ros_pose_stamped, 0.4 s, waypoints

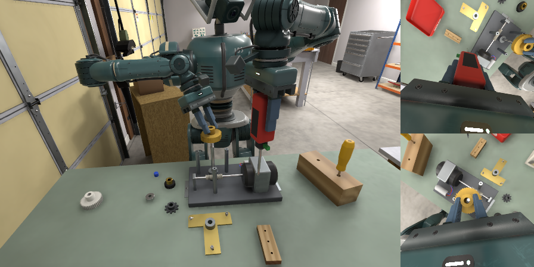R 393 -76 226, 36 36 -86, 70 -71 0, 27. L 553 37 319, 1 0 -100, -97 -25 -1, 42. Base. Camera 958 -104 526, -87 -1 -49, 3 100 -6
right_pose: {position: {x: 0.3928, y: -0.0755, z: 0.2257}, orientation: {x: -0.893, y: -0.366, z: -0.243, w: 0.101}}
right_gripper: {position: 0.0266}
left_pose: {position: {x: 0.5527, y: 0.0369, z: 0.3189}, orientation: {x: -0.792, y: 0.611, z: -0.003, w: 0.003}}
left_gripper: {position: 0.0418}
base: {forward: 0.0000, left: 0.0000, turn_left: 0.000}

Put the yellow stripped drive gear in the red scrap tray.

right_pose: {position: {x: 0.4397, y: -0.0752, z: 0.2354}, orientation: {x: -0.893, y: -0.367, z: -0.241, w: 0.104}}
right_gripper: {position: 0.0008}
left_pose: {position: {x: 0.5524, y: 0.0374, z: 0.3195}, orientation: {x: -0.789, y: 0.614, z: -0.003, w: 0.003}}
left_gripper: {position: 0.0319}
